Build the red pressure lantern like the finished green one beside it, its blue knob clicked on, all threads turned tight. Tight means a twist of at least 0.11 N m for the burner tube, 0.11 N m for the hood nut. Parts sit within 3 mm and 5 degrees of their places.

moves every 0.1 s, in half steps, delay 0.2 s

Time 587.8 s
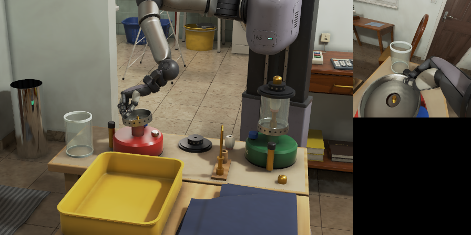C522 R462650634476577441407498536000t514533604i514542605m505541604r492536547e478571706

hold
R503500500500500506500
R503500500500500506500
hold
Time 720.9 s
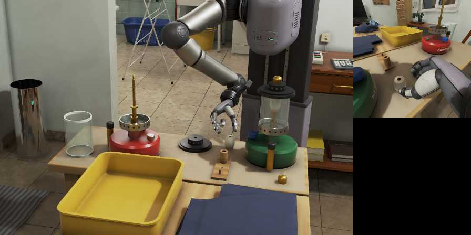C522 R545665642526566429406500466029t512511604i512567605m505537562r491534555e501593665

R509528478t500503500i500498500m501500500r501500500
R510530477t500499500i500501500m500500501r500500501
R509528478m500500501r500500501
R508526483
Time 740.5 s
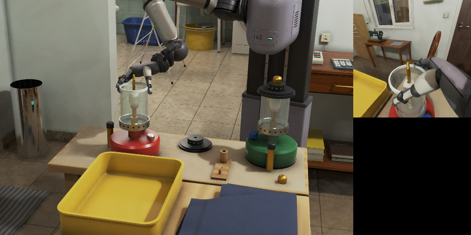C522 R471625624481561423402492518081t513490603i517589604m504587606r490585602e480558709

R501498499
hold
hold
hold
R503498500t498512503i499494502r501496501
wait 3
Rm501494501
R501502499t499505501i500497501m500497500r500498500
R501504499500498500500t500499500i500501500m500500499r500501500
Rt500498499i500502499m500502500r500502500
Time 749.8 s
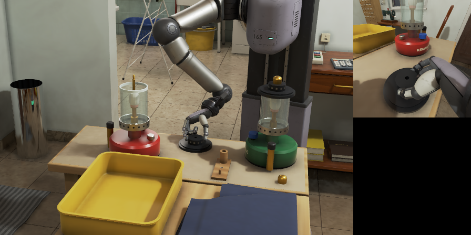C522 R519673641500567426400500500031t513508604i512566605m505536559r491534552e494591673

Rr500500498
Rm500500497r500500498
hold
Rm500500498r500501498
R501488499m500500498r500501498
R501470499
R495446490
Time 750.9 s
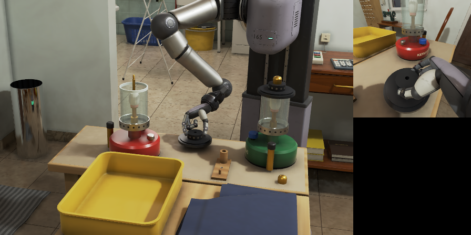C522 R518664639500567426400500500031t512508604i512566605m505537553r491535547e491582675

R457388431500506500500
R456386433497506500500e481408550
R456382438497508500500e486416554
R458380445500508500500e490422559
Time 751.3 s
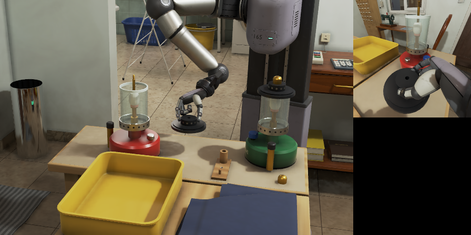C522 R512650631498567426400500503031t512508604i512566605m505537553r491536547e488570679

R459376452500508500500
R460372461500506500500
R457370469499506501500
R450376481499508501500
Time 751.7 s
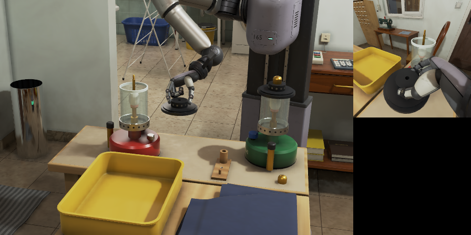C522 R503628621494567426400500508031t512508604i512566605m505537553r491536547e486553690

R432386495499508501500
R414404508500508500500
R396428525500508500500
R391452534500508500500e477532609
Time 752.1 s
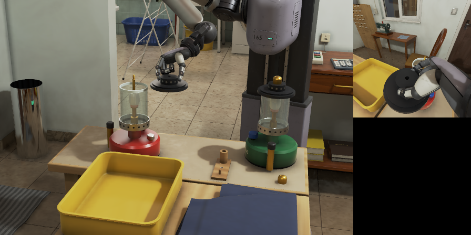C522 R496611618491567426401500511031t512508604i512566605m505537553r491536547e486547700

R391474536e479546597
R411496533500506500500
R442518523
R471526511
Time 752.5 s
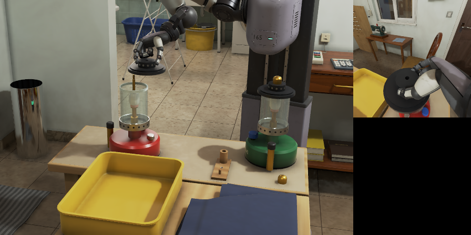C522 R478602622489567426401500515031t512508604i512566605m505537553r491536547e483550717

R489520503
hold
hold
hold
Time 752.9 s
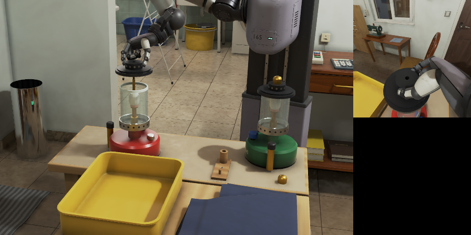C522 R470605625488567427401500517031t512508604i512566605m505537553r491536547e481554721

hold
R504506501
R504516501
R504522501
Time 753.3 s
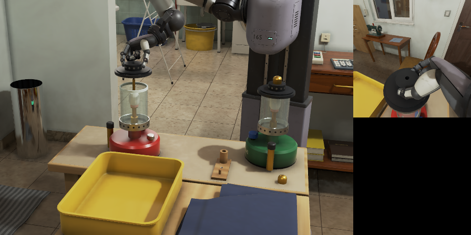C522 R470606625487567427401500517031t512508604i512566605m505537553r491536547e481554721

R503522500
R503522500
R503522500
R503528500
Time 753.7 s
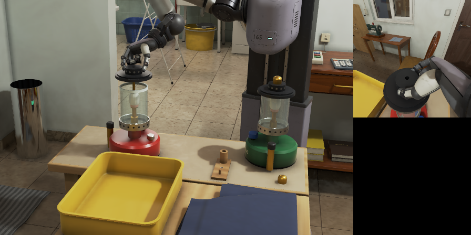C522 R470609625487567427401500517031t512508604i512566605m505537553r491536547e481555720

R503532500
R501536501
R501536501
R501528501
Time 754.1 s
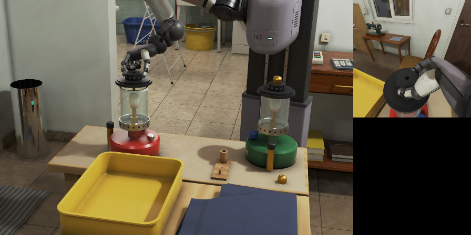C522 R470614625487567427401500517031t512508604i512566605m505537553r491536547e480556718

R503514500
hold
hold
hold
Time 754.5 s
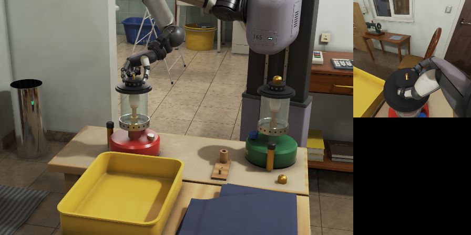C522 R470618625487567427401500517031t513508604i512566605m505537553r491536547e480557717

R503500500500498500500t500506500i501494500
Rt499500500i500499500
Rt500498500i500501500
R503498500500498500500t500497500i500502500
Rt500496500i500504500
hold
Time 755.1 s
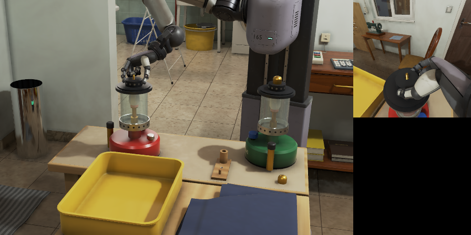C522 R470618625488567427401500516034t512506604i512568605m505537553r491536547e480557717

Rt500499500i500504500m500500501r500500501
Rt500501500m500499505r500499504
R500496500t500499500i500504500m500500505r500498505
R500480500t500499500m500500505r500498506
R503462497m500500505r500499505
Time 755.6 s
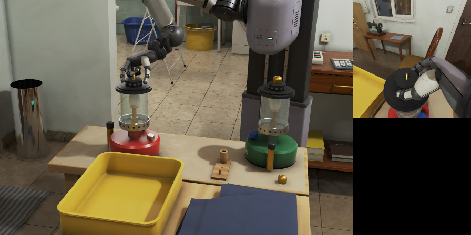C522 R471618625489567427401500515038t512504604i512573605m505537556r491535549e480557717

R513448482500492500500
R527444465500480500500
R540454444500466500500m500500501r500500501
R546468431500458500500
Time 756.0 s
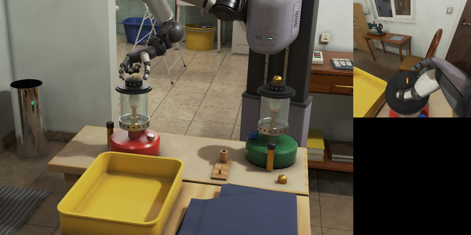C522 R471614624489567426401500515041t512503604i512575605m505537561r491534554e481556719

R552478425500452503500
R556484424501450501500
R559490426500450500500
R563494428500450500500
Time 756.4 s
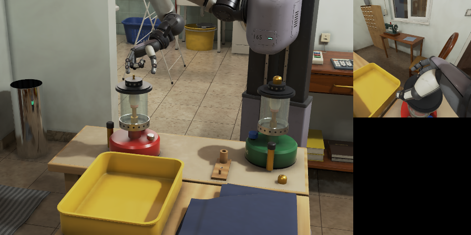C522 R479607613507567426400500491041t512503604i512575605m505537562r491534555e482551714

R566500433500448500500e506496457
R569504436500448500500
R572508441500448500500
R577512445500450500500
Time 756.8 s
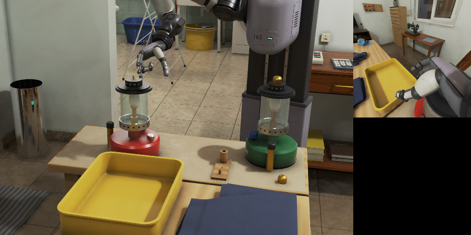C522 R489607602527567431407500463041t512503604i512575605m505537562r491534555e484549706

R581516449500450500500
R584520452500450500500
R584522455500450500500
R584522455500450500500
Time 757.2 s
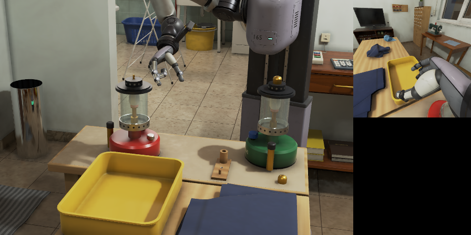C522 R502609593545568442421500439041t512503604i512575605m505537562r491534555e486548698

R586522453500450500500
R586522453500450500500
R587522452500450500500
R586522453500450500500
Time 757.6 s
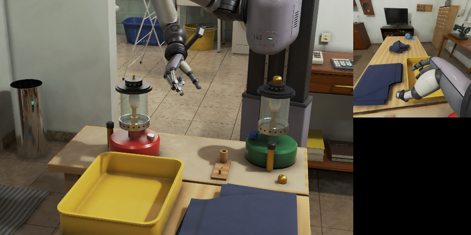C522 R515613586559568456441500419041t512503604i512575605m505537562r491534555e489549687

R587522455500450500500
R588524453500450500500
R594534456500450500500
R599546460500452500500
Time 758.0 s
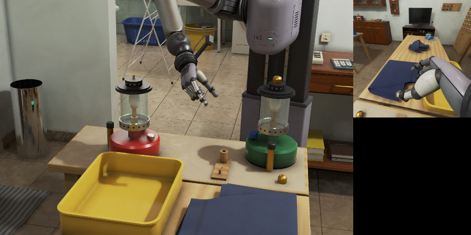C522 R529617579569568475465500406041t512503604i512575605m505537562r491534555e496552674

R599562471499458501500
R598574481499464501500
R593584493500472500500
R586588500500478500500
